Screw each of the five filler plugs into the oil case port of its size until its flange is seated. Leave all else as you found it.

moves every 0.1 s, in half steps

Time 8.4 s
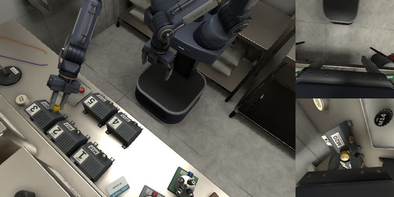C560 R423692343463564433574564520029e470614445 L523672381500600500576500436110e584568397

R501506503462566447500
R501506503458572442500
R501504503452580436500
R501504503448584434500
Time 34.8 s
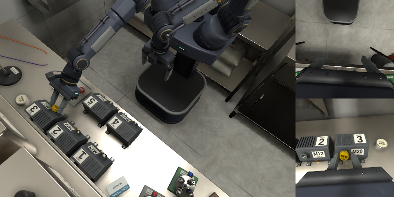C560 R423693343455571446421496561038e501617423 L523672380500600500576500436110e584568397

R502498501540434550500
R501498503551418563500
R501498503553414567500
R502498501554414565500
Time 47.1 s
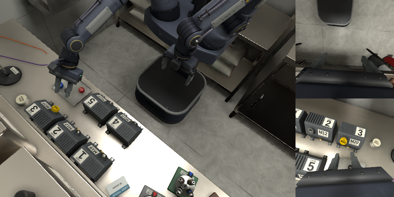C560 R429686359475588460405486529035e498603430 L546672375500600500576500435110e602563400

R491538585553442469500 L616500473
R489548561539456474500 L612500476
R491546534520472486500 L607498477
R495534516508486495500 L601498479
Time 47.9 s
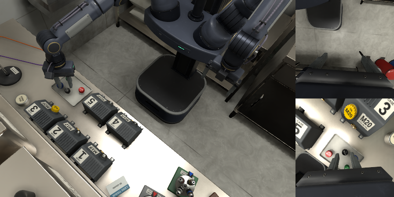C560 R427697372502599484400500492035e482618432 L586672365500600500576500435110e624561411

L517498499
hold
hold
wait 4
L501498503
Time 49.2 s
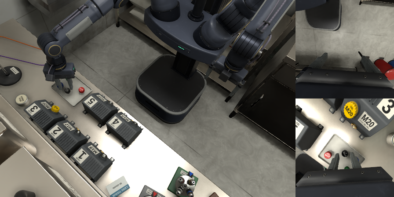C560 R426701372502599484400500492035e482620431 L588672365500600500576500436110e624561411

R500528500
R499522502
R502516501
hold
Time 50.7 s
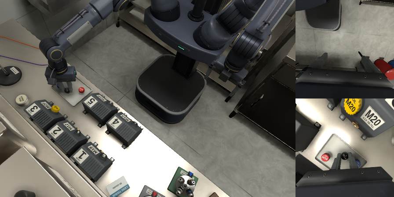C560 R427704372502599485401500488023e481623431 L588672365500600500576500436110e624561411

R533430492495436516500
R549432487492406525500 L501498503
R560444482491392532500
R562456481493388535500
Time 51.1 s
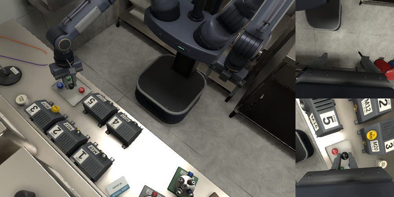C560 R436690368496598478427482434023e490605433 L588672365500600500576500436110e624561411

R561468483496388537500
R557474483500390539500
R557478483500388544500
R554482483501390545500
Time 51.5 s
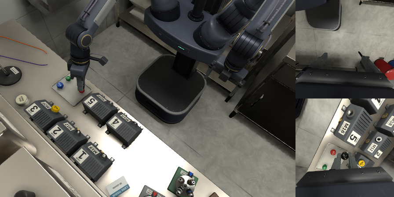C560 R448685364488595470507471405023e497592437 L588672365500600500576500436110e624561411

R554484483505392547500
R552486482507394551500
R551488484510394554500
R550490486511398556500
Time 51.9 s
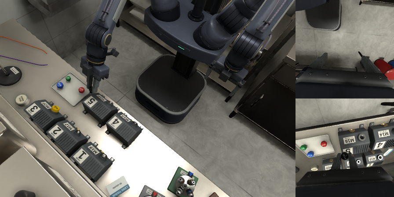C560 R460682360480590462580493441023e501586441 L588672365500600500576500436110e624561411

R551490484514400559500
R551492484515402560500
R552492482518400564500
R551492484521402566500
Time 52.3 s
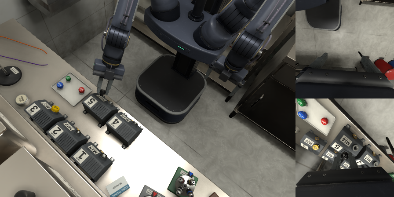C560 R471680356472584454592537512023e507582441 L588672365500600500576500436110e624561411

R551494484523406567500
R552496482524408570500
R553496481526410574500
R555496482528414575500
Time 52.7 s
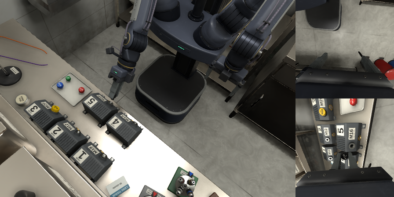C560 R482680352465577446535564569023e521582439 L588672365500600500576500436110e624561411

R558498481531414577500
R559500479533420578500
R560502477535424579500
R566502474535424581500
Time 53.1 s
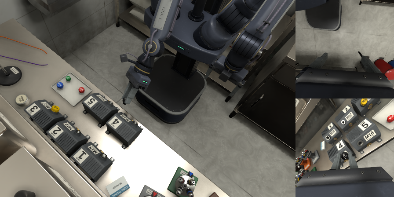C560 R495680347457568440453540579023e541587435 L588672365500600500576500436110e624561411

R571506470536428580500
R571512467535436574500
R553518469527452556500
R530520473517470534500
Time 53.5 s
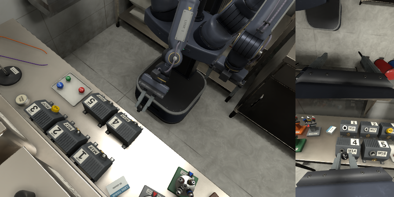C560 R509683340452560436415487550023e553594433 L588672365500600500576500436110e624561411

R514514485510486515500
R505504496504496505500
hold
hold
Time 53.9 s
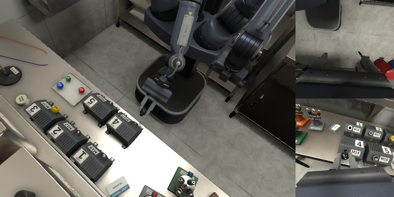C560 R511685338452560435413478544023e552596431 L588672365500600500576500436110e624561411

R498498503498500499500
hold
R494504499
R484516488
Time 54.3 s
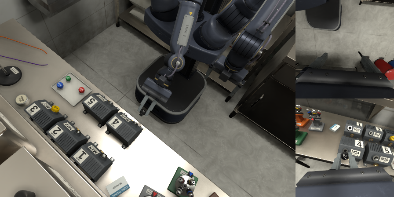C560 R510685337452559435413478544023e553597431 L588672365500600500576500436110e624561411

R479526481
R482526480
R488518486
R491510492
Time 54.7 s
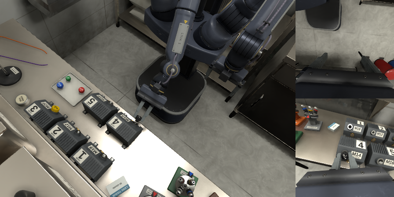C560 R506690333452559435413478544023e550602427 L588672365500600500576500436110e624561411

R491508495
R493508496
R496504495488518486500
R497500501469550463500
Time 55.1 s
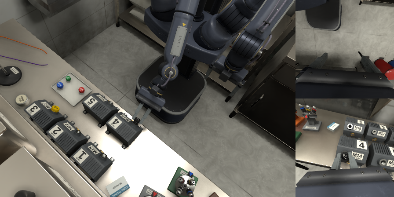C560 R505692332452559436414483548023e549604425 L588672365500600500576500436110e624561411

R496500500452574444500e510520494
R497500501448582439500
R497500501447582436500
R497500501447582436500
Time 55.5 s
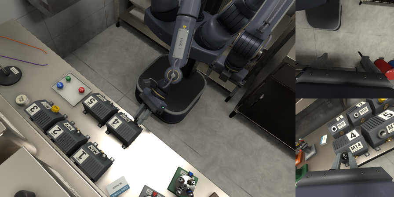C560 R505692332443560444458537583023e550607424 L588672365500600500576500436110e624562411

R497500501447582436500
R497500501447582436500
R497500501449582437500
R497500501447582436500
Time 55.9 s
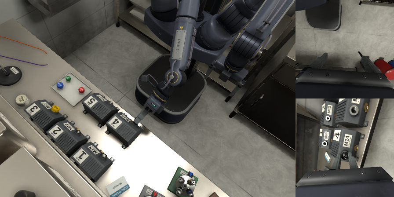C560 R505692332442568454531570565023e548609423 L588672365500600500576500436110e624561411

R497500501446584435500
R497500501447584433500
R497500501447584433500
R497500501447582436500
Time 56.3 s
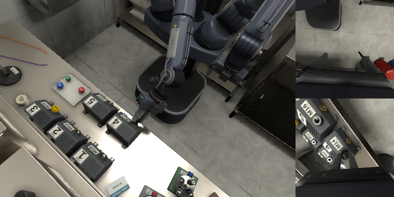C560 R505692332450577459584555501023e544608423 L588672365500600500576500436110e624561411

R497500501447580436500
R497500501447582433500
R497500501446584435500
R497500501447582436500
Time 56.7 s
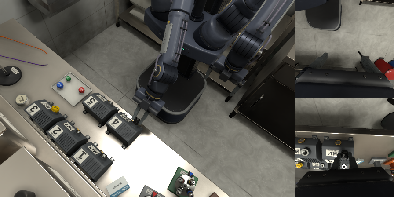C560 R505692332462581455578502437023e543605424 L588672365500600500576500436110e624561411

R499500502447580436500
R499498502447582436500
R499498502447582436500
R501498503447582436500
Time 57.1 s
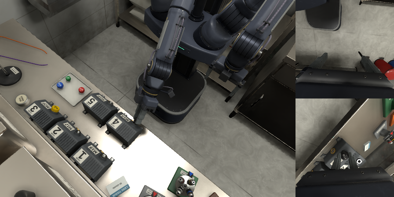C560 R505692332469577445518448417023e545603425 L588672365500600500576500436110e624562411

R501496503449580437500
R501496503449580437500
R501494503447580436500
R501494505447582436500
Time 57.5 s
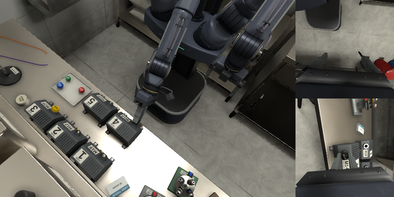C560 R505692332467569435446430453023e552605426 L588672365500600500576500436110e624562411

R501494505459564452500
R501494505479530476500
hold
R501494505500500500500
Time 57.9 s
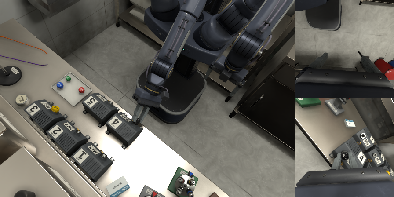C560 R505692332463564433422439485023e558608427 L588672365500600500576500436110e625561412

hold
hold
R501494505500500500513
hold
hold
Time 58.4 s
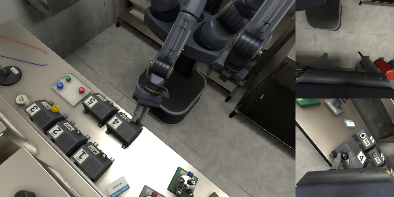C560 R505692332462564433422439486028e558609427 L588672365500600500576500436110e625561412

hold
R502498501502498501500
hold
R501500503514486515500
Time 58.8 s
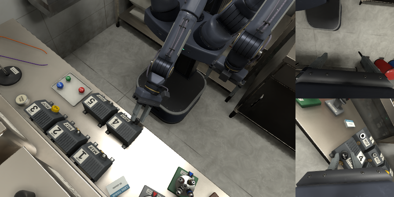C560 R505692332462564433422439485036e558608427 L588672365500600500576500436110e624561411

R499500502538462541500
R499500502555444560500
R498500503559438570500
R498500503554436569500
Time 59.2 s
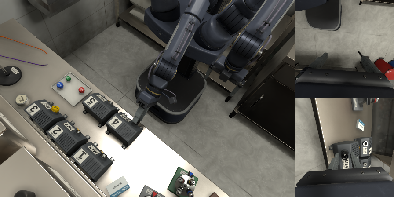C560 R505692332458570443462429440036e562613426 L588672365500600500576500436110e624561411

R499498502553428567500
R497498501551422563500
R497498501551420563500
R501500503550420560500
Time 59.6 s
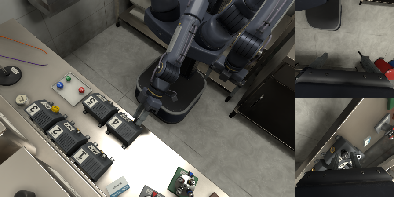C560 R505692332454570446536458416036e559612426 L588672365500600500576500436110e624561411

R502498501550420560500
R499498502551420563500
R499498502551420563500
R501498503552418561500
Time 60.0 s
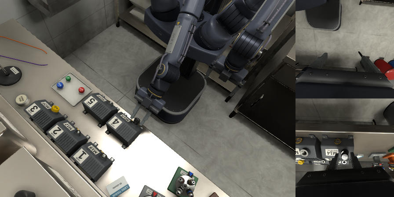C560 R505692332455570445585515449036e554608425 L588672365500600500576500436110e624561411

R501498503550420560500
R501498503549420562500
R501498503551420563500
R498498503551420563500
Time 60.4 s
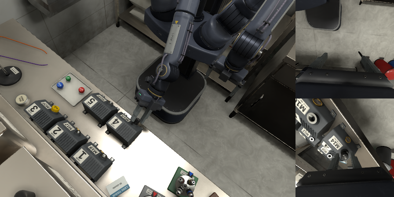C560 R505692332455571445577562517036e548605425 L588672365500600500576500436110e624561411

R499498502550422560500
R499498502551420563500
R499496502551420563500
R501498503551418563500
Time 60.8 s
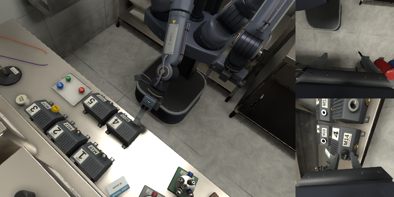C560 R505692332455571446516567573036e541603425 L588672365500600500576500436110e624561411

R501498503550420560500
R501500503540438547464
R499498502519470523500
hold
